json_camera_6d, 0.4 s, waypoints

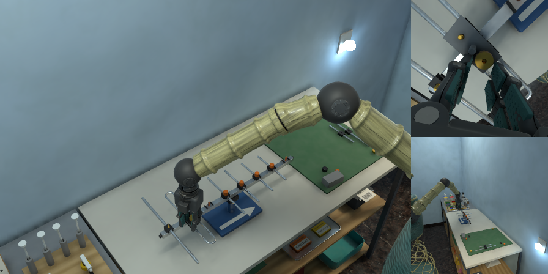R -52 279 1609, 0 74 67, 90 29 -32, 31. Base. Camera 2231, 0 -75 -67
{"arm": {"position": [-0.052, 0.279, 1.609], "rotation": [0.430, -0.603, 0.672, 0.903, 0.286, -0.322], "gripper": 0.031}, "base": [0.000, 0.000, 0.000]}

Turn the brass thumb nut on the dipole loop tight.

{"arm": {"position": [-0.034, 0.278, 1.610], "rotation": [-0.410, -0.606, 0.682, 0.912, -0.275, 0.303], "gripper": 0.031}, "base": [0.000, 0.000, 0.000]}
